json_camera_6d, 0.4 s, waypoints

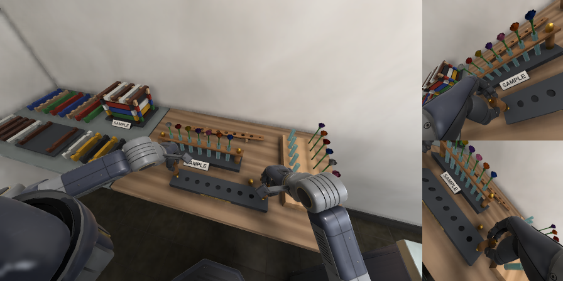R 195 164 560, 0 68 73, -7 -73 68, 17, tips 16 31 125, 24 63 125, 6 62 125, -10 43 56, -22 42 51. L -142 93 624, 0 68 73, -10 72 -68, 17, tips 15 -31 124, 24 -64 125, 6 -63 125, -10 -42 56, -22 -42 51. Base. Camera 632, 0 -68 -73
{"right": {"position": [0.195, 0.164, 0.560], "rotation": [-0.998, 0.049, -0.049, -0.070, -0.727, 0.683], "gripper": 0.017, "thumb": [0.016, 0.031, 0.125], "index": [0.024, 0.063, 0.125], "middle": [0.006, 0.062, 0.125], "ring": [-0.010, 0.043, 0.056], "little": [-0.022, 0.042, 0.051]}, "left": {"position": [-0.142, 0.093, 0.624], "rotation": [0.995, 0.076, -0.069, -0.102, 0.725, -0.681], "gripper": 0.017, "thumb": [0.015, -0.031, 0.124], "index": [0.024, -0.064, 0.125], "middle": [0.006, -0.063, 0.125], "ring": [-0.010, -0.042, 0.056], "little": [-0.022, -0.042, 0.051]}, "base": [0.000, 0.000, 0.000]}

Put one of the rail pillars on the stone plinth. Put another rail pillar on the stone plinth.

{"right": {"position": [0.197, 0.176, 0.570], "rotation": [-0.998, 0.048, -0.050, -0.069, -0.727, 0.683], "gripper": 0.002, "thumb": [0.018, 0.048, 0.119], "index": [0.022, 0.055, 0.123], "middle": [0.006, 0.052, 0.122], "ring": [-0.010, 0.044, 0.056], "little": [-0.021, 0.041, 0.052]}, "left": {"position": [-0.141, 0.104, 0.637], "rotation": [0.995, 0.076, -0.068, -0.102, 0.725, -0.681], "gripper": 0.002, "thumb": [0.016, -0.047, 0.119], "index": [0.023, -0.056, 0.123], "middle": [0.006, -0.056, 0.122], "ring": [-0.010, -0.042, 0.057], "little": [-0.021, -0.041, 0.051]}, "base": [0.000, 0.000, 0.000]}
